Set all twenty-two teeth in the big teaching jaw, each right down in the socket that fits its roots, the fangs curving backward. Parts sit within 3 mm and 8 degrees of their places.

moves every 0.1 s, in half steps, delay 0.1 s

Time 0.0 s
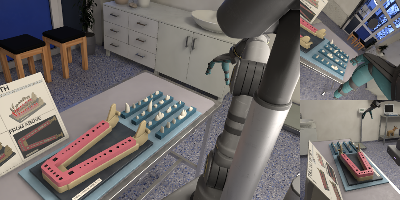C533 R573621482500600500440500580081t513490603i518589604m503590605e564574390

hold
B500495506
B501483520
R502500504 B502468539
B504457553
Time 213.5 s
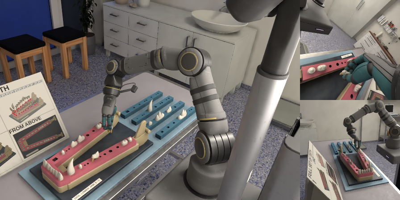C533 R471663450500600500479500402007t513528605i520548606m505548605e540588443

R449500401500410500500
R449504401500410500500
R451512403500412500500
R453524407500414500500
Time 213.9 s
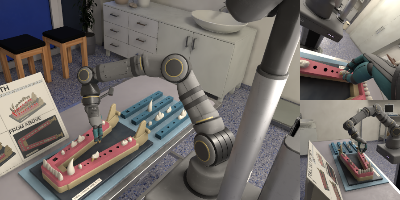C533 R462663434500600500531500405007t513528605i520548606m505549606e527595443

R461536422500428500500
R471548443500448500500
R482544466500468500500
hold
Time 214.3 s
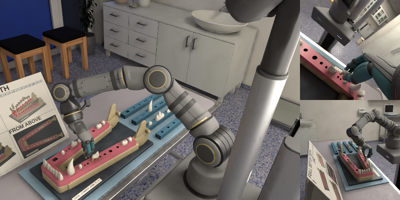C533 R456669422500600500565500424007t513528605i520548606m505549606e513604438

R497512494
hold
hold
hold
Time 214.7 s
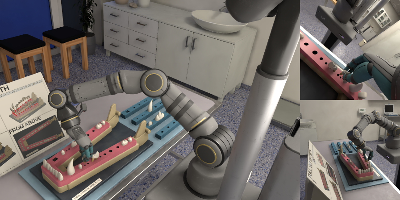C533 R455672420500600500568500427007t513528605i520548606m505549606e511606437

hold
R502500502
R502504504
R502508504
R502512502
R500514502
R500514502
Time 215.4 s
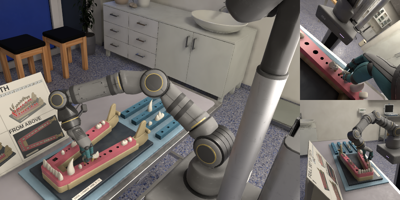C533 R455673420500600500568500427007t513528605i520548606m505549606e511607437

R500514502
R502514500
R502514500
R502514500
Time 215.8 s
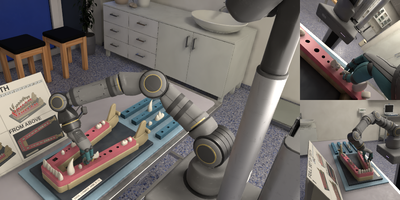C533 R455675421500600500568500427007t513528605i520548606m505549606e510608437

R500514502
R500514502
R500510502
hold
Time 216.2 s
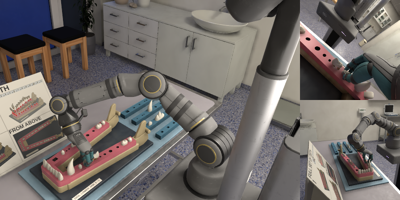C533 R455678420500600500568500427007t513528605i520548606m505549606e510609438

hold
hold
Rt500506498i499496499m500497499
Rt500501500i500499500m500499500
R500496502t500499500i500501500m500501500
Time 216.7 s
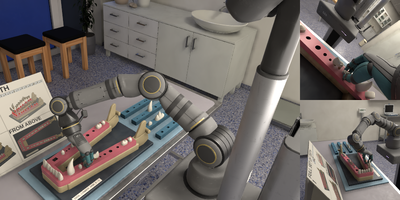C533 R455679420500600500568500427008t513528605i520548606m505549606e510609438

Rt500498500i500501500m500502500
Rt500498500i500502500m500502500
R502492500t500497500i500503500m500503500
R502478500t500494500i500507500m500507500
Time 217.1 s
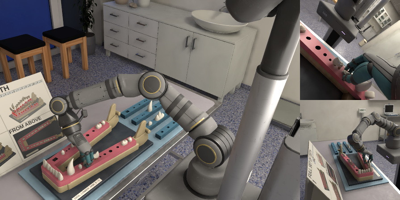C533 R455678421500600500568500427011t512526605i521550606m505551606e510609438

R502460504500502500500i500507499m500506499
R505450528500518500500t500497499i500505499
R508450555498536500500
R514462589498558500500
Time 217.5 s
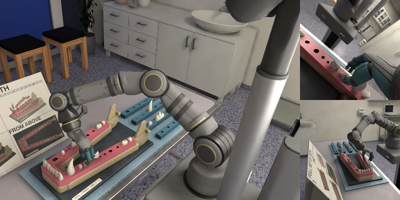C533 R455673421500600500567500425023t512521605i521557605m505557605e511606438

R520476608498574500500
R525488616500584498500i499500500
R529494617500588498500
R533500613500588500500
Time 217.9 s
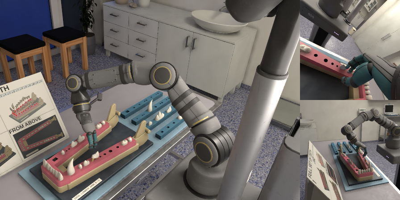C533 R458668437500600500535500406024t512521604i520558605m505557605e520602444

R534502609500588500500
R540504602500588500500
R543504598500588500500
R547506593500588500500
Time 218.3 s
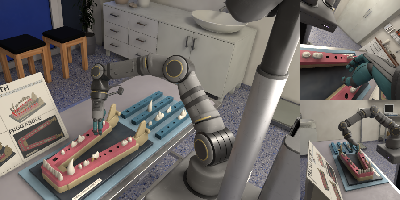C533 R464669457500600500478500402023t512521604i520558605m505557605e534597450

R550508589500588500500
R554510584500588500500
R557510580500588500500
R563510575500588500500
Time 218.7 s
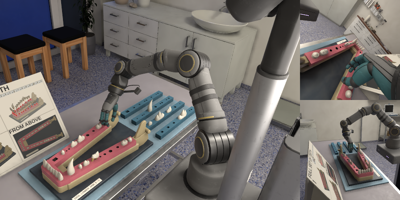C533 R471670470500600499438500421023t512521604i520558605m505557605e542593449

R566512571500588500500
R570514565502588500500
R571516560502588500500
R577516556502588500500
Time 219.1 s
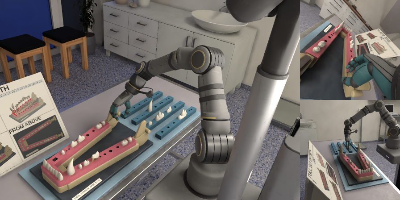C533 R482672482500600499408500461023t512521604i520558605m505557605e551587445

R580516551500588500500
R584520545500588500500
R585522541500586498500
R586524535500584498500
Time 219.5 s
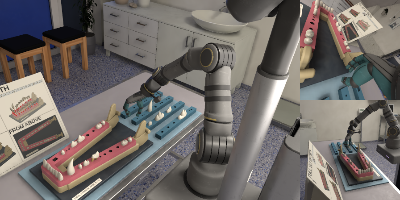C533 R497675491500600500401500517023t512521604i520558605m505557605e557581436

R584526529500578498500
R571528522500564500500
R554528514500548500500
R533522508500528498500
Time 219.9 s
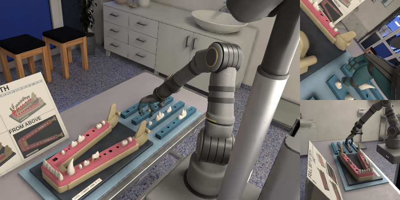C533 R509679495500600499416500553023t512521604i520558605m505557605e559579433

R514512502500514498500
R504504502
hold
hold
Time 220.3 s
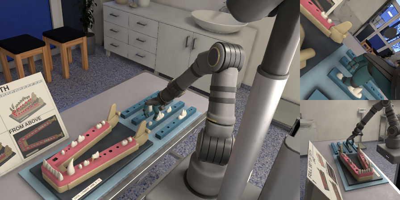C533 R513682496500600499423501564023t512521604i520558605m505557605e560579433

R498516500502500500500
R498534500
R498544500502500502500
R498540500t500501500i500499500m500498500
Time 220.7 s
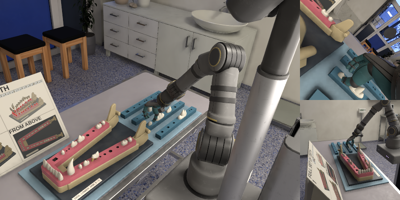C533 R513685496500600500423500564023t512521604i520558605m505557605e561580435

R498528502t500504500i500496500m500495500
R500516502
Ri500496500m500495500
Rt500503500i500496500m500495500
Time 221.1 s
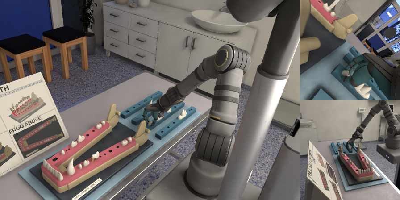C533 R513690496500600501423499564017t512525604i520554605m505553605e568585441

Ri500496500m500495500
Rt500503500i500496500m500495500
R498500500t500503500i500496500m500495500
Rt500499500i500496500m500500499
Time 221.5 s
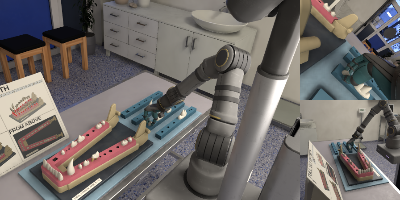C533 R513690497500600501423499564010t513527604i520550605m505548606e569585442

Ri500496500m500501499
Rt500503500i500500499m500497499
Rt501508498i500499499m500495499
Ri499498499m500494499
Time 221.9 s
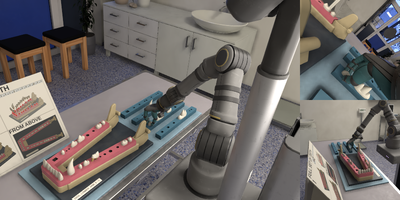C533 R512690496500600501423499564009t512526604i520548605m505548605e569585442

R500490500
R500472500i499496499
R498442500
R492410499
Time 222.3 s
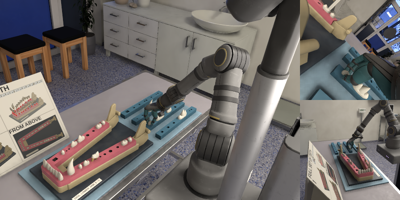C533 R512688497500600501423499564008t513527604i519548605m506547606e567584440

R468386498500498500500
R435376493
R400382487498496498500
R373398480
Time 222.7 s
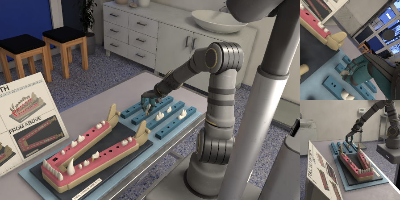C533 R506670496500600501422499563008t513527604i519548605m506547606e556577426

R356418472498496498500
R345436463
R342454451500496500500
R342466439500496502500t499506498i500498499m499495497
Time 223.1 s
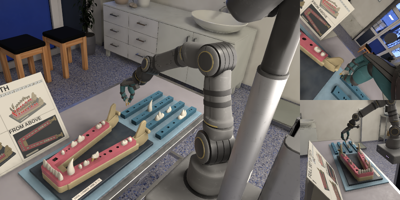C533 R483656491501600500421501561008t513527604i519548605m506547606e550576422

R347478425500494502500
R355488410
R367500394500494502500
R380510379500494502500
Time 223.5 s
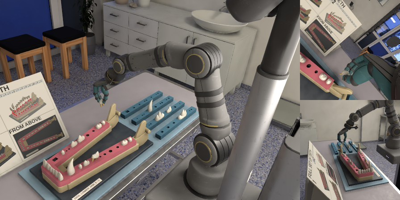C533 R458653479501600500419501559008t513527604i520548605m505546605e541578423

R396522367500494502500
R413534357500494502500
R433550357500494500500
R452566361
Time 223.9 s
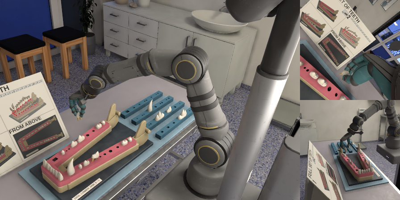C533 R440657457500600500417500556008t513527604i520548605m505546605e532580419

R469574385500496500500
R483572419
R493556457498498502500
R498534482
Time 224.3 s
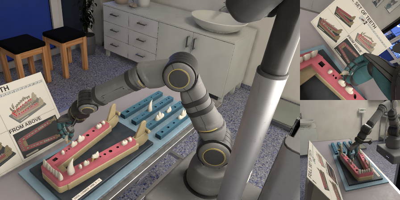C533 R435668439501600500416500554008t513527604i520548605m505546605e526582413

hold
hold
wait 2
R500500502
R498504504
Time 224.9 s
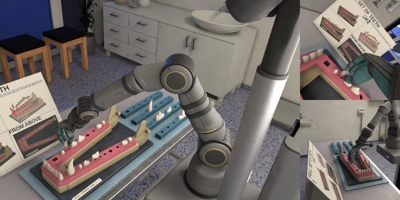C533 R435672437500600500416500554008t513527604i520548605m505546605e524583412

R499510506502500500500
R499512506
R500514504
R500514502
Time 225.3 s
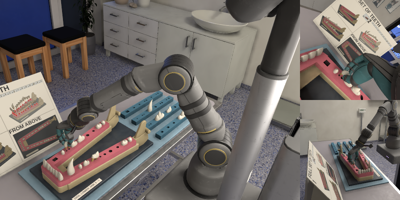C533 R434673438500600500416500554008t513527604i520548605m505546605e523584412

R502514502
R500514500
R500514502
R500514502
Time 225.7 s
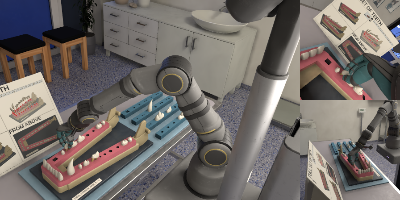C533 R435676438500600501416500554008t513527604i520548605m505546605e521584411

R502514502
R502516502
R502514502
hold
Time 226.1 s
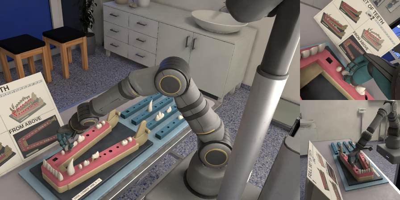C533 R435678438500600501416500554008t512527604i520548605m505546605e520585411

hold
hold
Rt499506499i500499500
R500498500t500503500m500498499
Rt500499500i500500499m500501500
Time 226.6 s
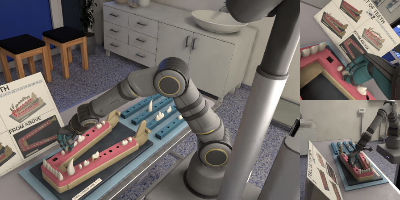C533 R435679438500600501416500554008t512527604i520548605m505547605e520585411

R500496500i500501500
Rt500498500i500502500m500501500
R500492502t500498500i500503500m500502500
R502476502t500496500i500504500m500504500
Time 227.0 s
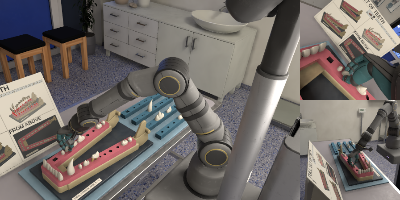C533 R434679438500600501416500554011t512525604i520549605m505548606e520585410

R505456506t501496500i500506500m500508499
R516434518t501498500i500506501m500507500
R533422539498502500500i500503500m500504500
R562428569t500498500i500504500m500504500
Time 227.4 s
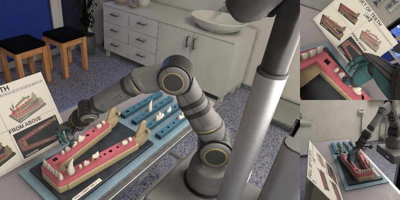C533 R435673438500600501416500554021t512522604i520555605m505555605e523583412

R587442597498504500500
R608464615500504500500m500502500
R614480622500506500500
R620496621
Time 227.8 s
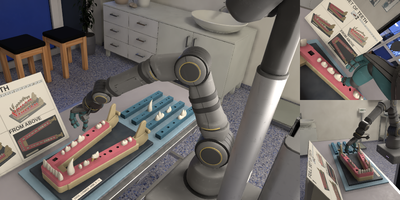C533 R447663452499600500417500555026t512520604i520558605m505559605e535578415

R622504621500504498500
R624510619500504498500
R626514619500504498500
R628518616500506500500
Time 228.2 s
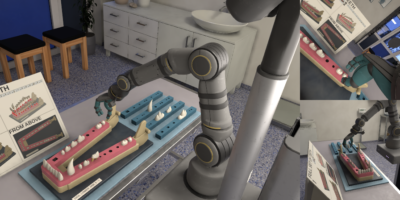C533 R467662471500600500418500558026t512520604i520559605m505559605e545576419

R630522614
R631524610500504500500
R633528608500504498500
R635530606500504498500
